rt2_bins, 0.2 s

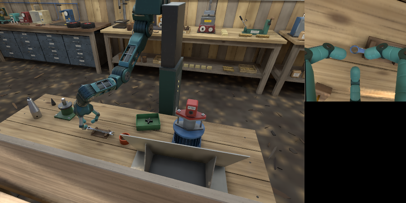R 223 517 51, 0 0 -100, -98 21 0, 36, tips 0 -26 136, 23 13 137, -22 13 136. Base. Camera -368 1066 692, 29 -78 -56, -94 -34 -1

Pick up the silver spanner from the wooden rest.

0 129 128 114 128 128 124 193 128 128 128 128 128 128 128 128 128 128 128 128
